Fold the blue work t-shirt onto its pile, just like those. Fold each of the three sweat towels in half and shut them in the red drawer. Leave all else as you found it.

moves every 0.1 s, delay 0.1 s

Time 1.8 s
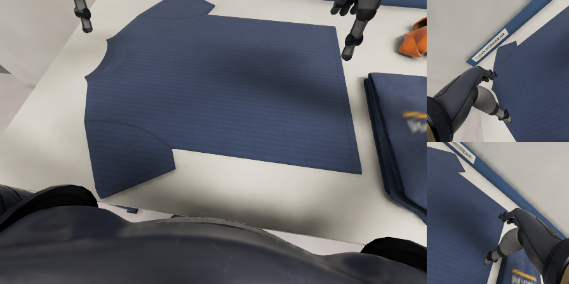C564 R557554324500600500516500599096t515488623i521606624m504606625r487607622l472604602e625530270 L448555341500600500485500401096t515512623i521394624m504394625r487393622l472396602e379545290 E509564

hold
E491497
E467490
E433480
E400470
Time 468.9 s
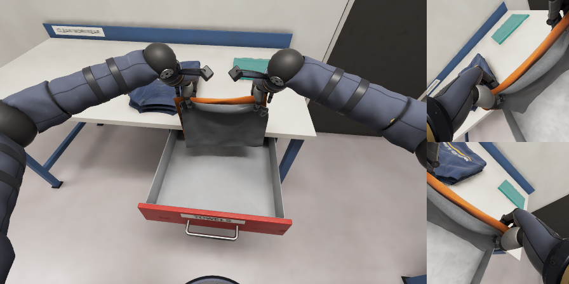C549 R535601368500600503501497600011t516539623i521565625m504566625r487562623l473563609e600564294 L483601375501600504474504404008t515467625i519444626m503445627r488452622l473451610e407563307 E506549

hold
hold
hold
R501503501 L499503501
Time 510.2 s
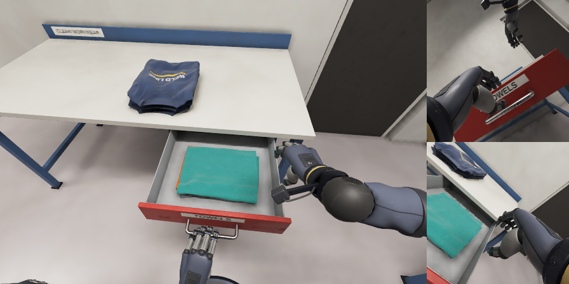C549 R550616321497594534491466594060t515510624i521584625m504584625r488585622l472587610e631574257 L500656284522546586487589455036t515479624i521428625m504428625r488427622l473425609e412628245 E506549

L502519499503488498500
L502514499502491499500
L501509499501494500500
L500505500501497500500
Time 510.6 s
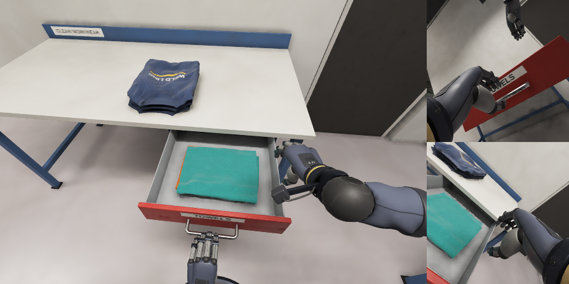C549 R550616321497594534491466594060t515510624i521584625m504584625r488585622l472587610e631573257 L501662284510542590495591458036t515479624i521428625m504428625r488427622l473425609e421632241 E506549

hold
L500500500
hold
L500500500t500499500l499501500
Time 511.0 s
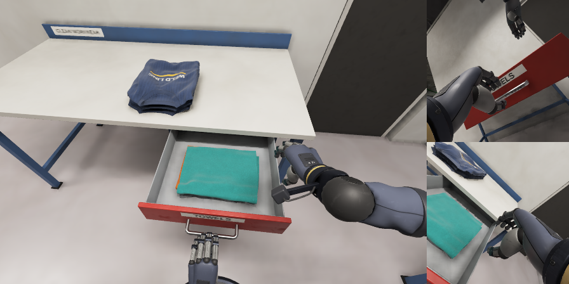C549 R550616321497594534491466594060t515510624i521584625m504584625r488585622l472587610e631573257 L501663284510542590495591458036t515479624i521428625m504428625r488427622l473425609e422633241 E506549

L500501503
L501502506t500499500r500501500l500501500
L501504510499500500500t500495500i500503500m500502500l500501500
L502506513t500498500i500502500r500502500l500502500
L502506515t500494499i500503499
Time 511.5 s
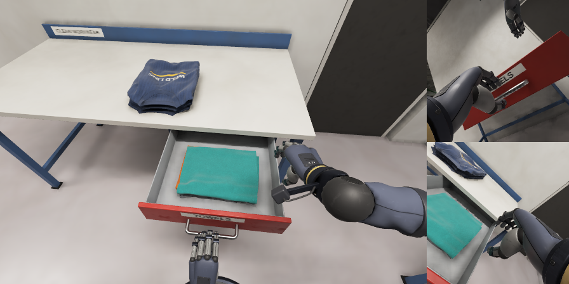C549 R550616321497594534491466594060t515510624i521584625m504584625r488585622l472587610e631573257 L501664287510543590495590458032t515476624i521429625m504428625r488428622l473426609e423633242 E506549

L502505513t500499500i500502500m500503500r500503500l500503500
L501503509t500495500i500502500m500501500l500502500
L500502505t501489497i500506499m500503499
Lt500502500i500500501m500501500
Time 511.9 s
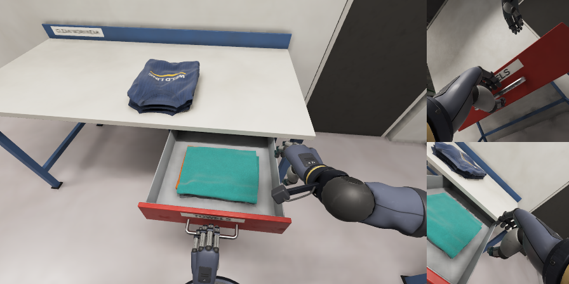C549 R550616321497594534491466594060t515510624i521584625m504584625r488585622l472587610e631573257 L502666292510543590495590458026t515472624i521432625m504431625r488431622l472429609e424633244 E506549

Li500499501
Lt499506502i500500501m500502501r500503500l500503500
Lt500497500i500502499m500501500
Lt500498501i500502500m500502500
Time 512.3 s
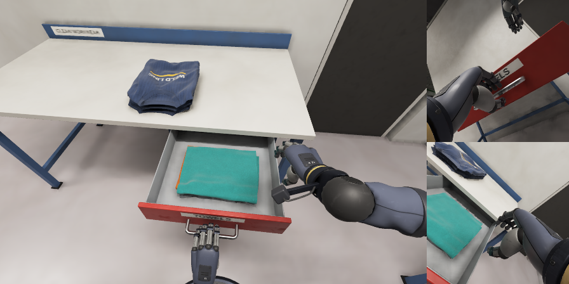C549 R550616321497594534491466594060t515510624i521584625m504584625r488585622l472587610e631573257 L502666292510543590495590457026t515474624i521433626m504433626r488432622l472430609e424633244 E506549

Lt500499500
Lt500498500i500503500m500504500r500503500l500503500
Lt500495499m500502500
Lt500498500i500502500m500502500
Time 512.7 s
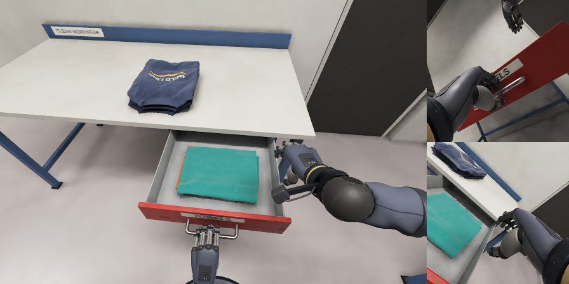C549 R550616321497594534491466594060t515510624i521584625m504584625r488585622l472587610e631573257 L502666292510543590495590457019t515470624i521436625m504436625r488436622l472434609e424633244 E506549

Lt500494498i500504499m500502499
Lt500499500i500503500m500503500r500503500l500503500
Lt500498500i500502500m500501500
Lt501492498i500504499m500502499r500505500l500505500
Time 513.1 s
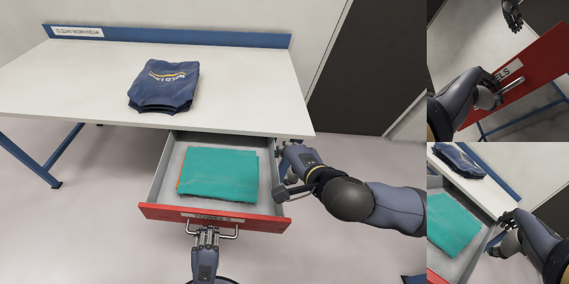C549 R550616321497594534491466594060t515510624i521584625m504584625r488585622l472587610e631573257 L502666292510543590495590457014t515467624i521440625m504438625r488439622l473436609e424633244 E506549

Lt502484494i499507497m500503498
Lt501486495
Lt501486495
L501497500500500499500t501486495i500502499m500501500
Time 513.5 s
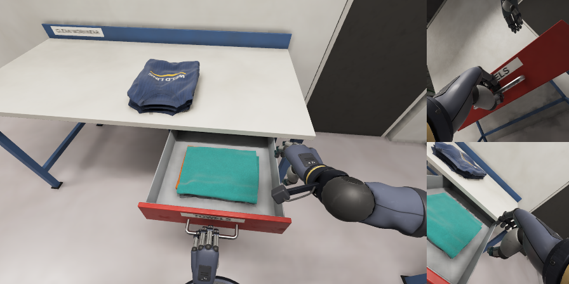C549 R550616321497594534491466594060t515510624i521584625m504584625r488585622l472587610e631573257 L502667292510543590495590457005t516463623i520446622m504441623r488442622l473440609e424633244 E506549

Lt501485495i500503500m500502500r500501500l500502500
hold
Lt502483494m500502500r500502500
Lt502482494i500503499m500503500r500502500l500502500
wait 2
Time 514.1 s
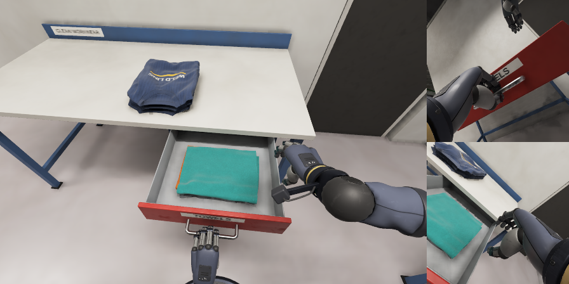C549 R550616321497594534491466594060t515510624i521584625m504584625r488585622l472587610e631573257 L502667292510543590495590457003t515463623i520448623m504444623r488444622l473442609e424633244 E506549

Lt502482493
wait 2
L500498502i500503499
L501498505
L501497510
L502497515
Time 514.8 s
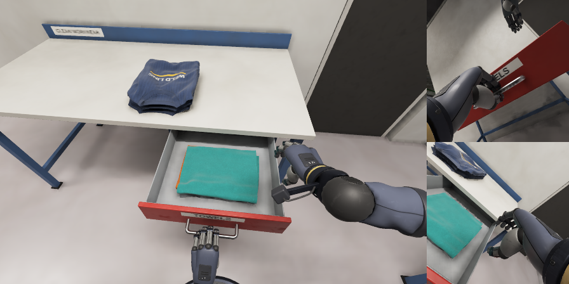C549 R550616321497594534491466594060t515510624i521584625m504584625r488585622l472587610e631573257 L502667293510543590495590457001t515463623i520448623m504445623r488445622l473443609e424633244 E506549

L502497520
L503497522
L503497523
L502497523
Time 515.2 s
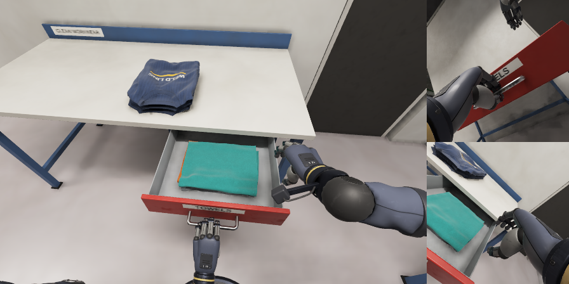C549 R550616321497594534491466594060t515510624i521584625m504584625r488585622l472587610e631573257 L503667302510543590495590457001t515463623i520448623m504445623r488445622l473443609e425632249 E506549

L502497523
L503497523
L503497523
L502497524
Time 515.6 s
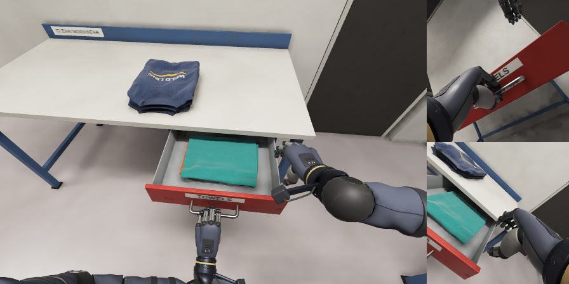C549 R550616321497594534491466594060t515510624i521584625m504584625r488585622l472587610e631573257 L504667310510543590495590457001t515463623i520448623m504445623r488445622l473443609e426632252 E506549

L503497524
L503497523
L502497523
L502497523
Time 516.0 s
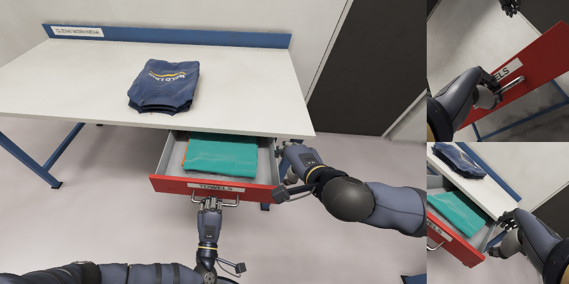C549 R550616321497594534491466594060t515510624i521584625m504584625r488585622l472587610e631573257 L505667320510543590495590457001t515462623i520448623m504445623r488445622l473443609e428632256 E506549

L502497523
L502497523
L503497523
L503497523
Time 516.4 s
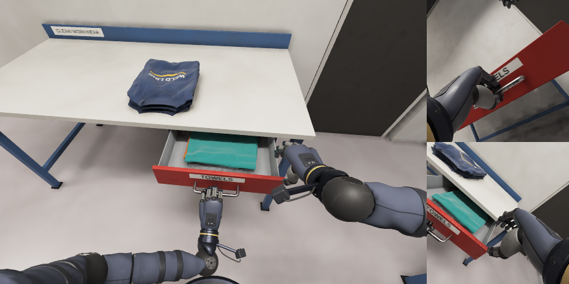C549 R550616321497594534491466594060t515510624i521584625m504584625r488585622l472587610e631573257 L506667330510543590495590457001t515462623i520448623m504445623r488445622l473443609e431631261 E506549

L502497523
L502497523
L502497523
L502497523
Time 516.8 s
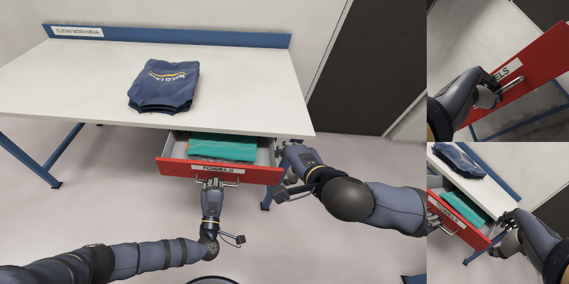C549 R550616321497594534491466594060t515510624i521584625m504584625r488585622l472587610e631573257 L507667340510543590495590457001t515462623i520448623m504445623r488445622l473443609e434629266 E506549

L502497523
L502497523t502484494
L503497523
L502497523
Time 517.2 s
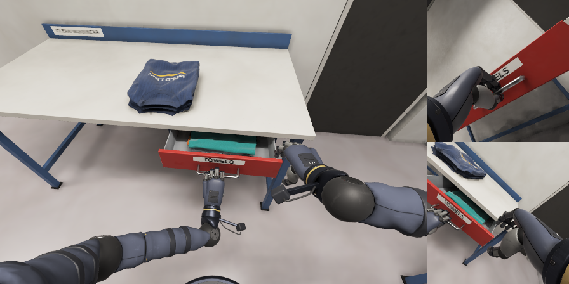C549 R550616321497594534491466594060t515510624i521584625m504584625r488585622l472587610e631573257 L508667349510543590495590457001t515462623i520448623m504445623r488445622l473443609e438628270 E506549

L502497523
L502497523
L502497522
L502497522
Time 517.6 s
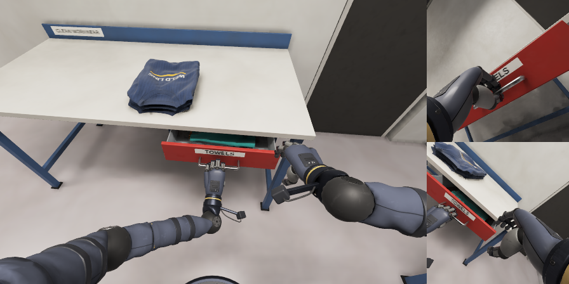C549 R550616321497594534491466594060t515510624i521584625m504584625r488585622l472587610e631573257 L509667359510543590495590457001t515462623i520448623m504445623r488445622l473443609e443626275 E506549

L502497522
L502497521
L502497517
L501497511
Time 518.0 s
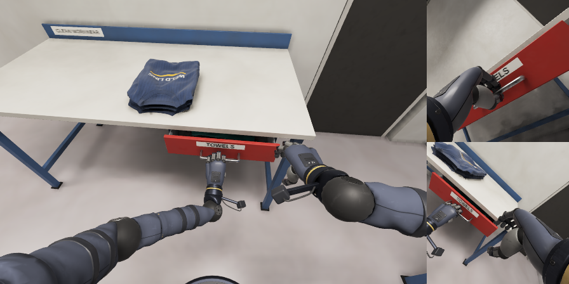C549 R550616321497594534491466594060t515510624i521584625m504584625r488585622l472587610e631573257 L510667368510543590496590457001t515462623i520448623m504445623r488445622l473443609e449624278 E506549

L501497506
hold
hold
L500497500
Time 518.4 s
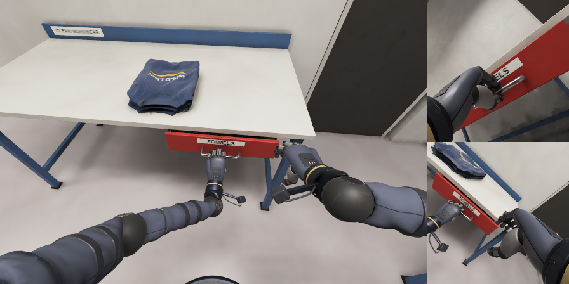C549 R550616321497594534491466594060t515510624i521584625m504584625r488585622l472587610e631573256 L510667370510543590496590457001t515462623i520448623m504445623r488445622l473443609e450623279 E506549

hold
L500497501
L500497502
L500497504
L500497505
L501497505
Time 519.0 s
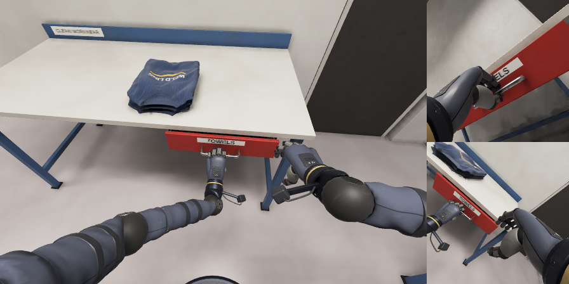C549 R550616321497594534491466594060t515510624i521584625m504584625r488585622l472587610e631573256 L510667372510543590496590457001t515462623i520448623m504445623r488445622l473443609e451623280 E506549

L501497504
L500497504
L500497504
L501497504
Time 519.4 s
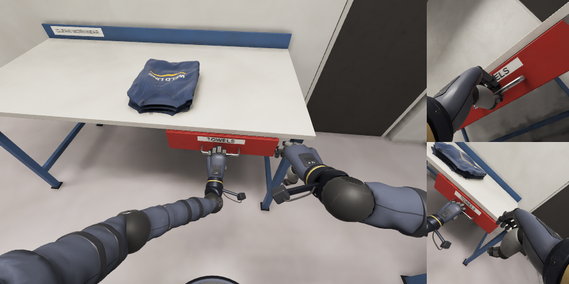C549 R550616321497594534491466594060t515510624i521584625m504584625r488585622l472587610e631573256 L510667374510543590496590457001t515463623i520448623m504445623r488445622l473443609e453622281 E506549

L501497504
L500497505
L500497505
L501497505
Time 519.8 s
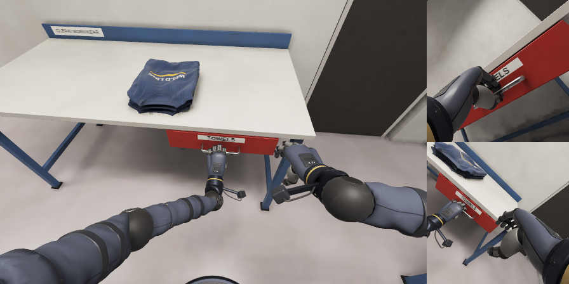C549 R550616321497594534491466594060t515510624i521584625m504584625r488585622l472587610e631573256 L511667376510543590496590457001t515463623i520448623m504445623r488445622l473443609e454621281 E506549

L501497504
L500497503
L500497503
L500497503
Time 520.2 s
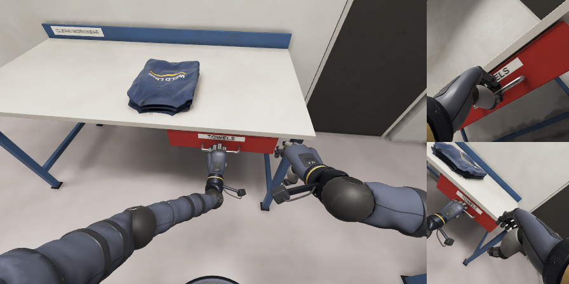C549 R550616321497594534491466594060t515510624i521584625m504584625r488585622l472587610e631573256 L511667377510543590496590457001t515463623i520448623m504445623r488445622l473443609e457620282 E506549

L500497503
L500497503t502483493
L500497503
L500497504
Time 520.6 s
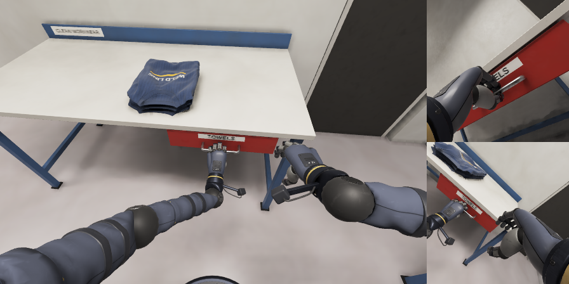C549 R550616321497594534491466594060t515510624i521584625m504584625r488585622l472587610e631573256 L511667378510543590496590457000t515462623i520450622m504445623r488445622l473443609e458620283 E506549

L500499499t502484494
L500498498
Lt502483494i500503499m500501500r500502500l500502500
Lt502483494
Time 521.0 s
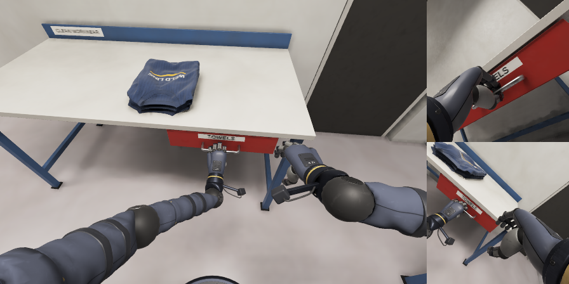C549 R550616321497594533491466594060t515510624i521584625m504584625r488585622l472587610e631573256 L511667378510543590496590457000t515461623i520450622m504446623r488446622l473444609e458620283 E506549

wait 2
L500497499
L500496499
hold
Lt501485495i500501500
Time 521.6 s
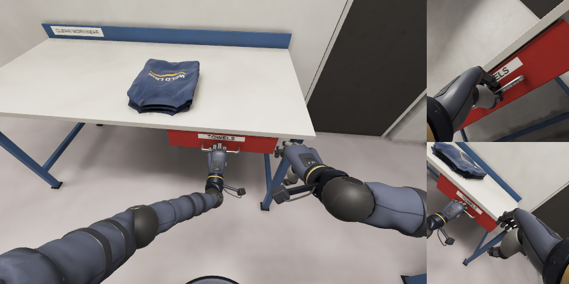C549 R550616321497594533491466594060t515510624i521584625m504584625r488585622l472587610e631573256 L511667378510543590496590457000t515462623i520450622m504446623r488447622l473445609e457620282 E506549

Lt500495499i500495502m500496501r499496500l500497500
Lt500503501i501491503m500494502r500493500l500493500
Lt500504501i501490503m500494502r500493500
hold
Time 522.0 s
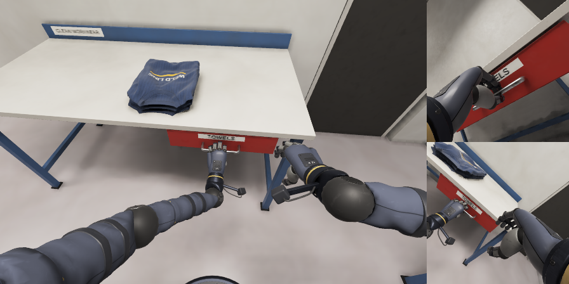C549 R550616321497594534491466594060t515510624i521584625m504584625r488585622l472587610e631573257 L511666378510542590496591458012t515468625i521442625m504441625r488441622l473439609e457620283 E506549

Lt500499499l500498500
Lt500498499
Li500499500m500499500r500499500l500499500
L500500499t500501499i500497500m500497500r500497500l500497500
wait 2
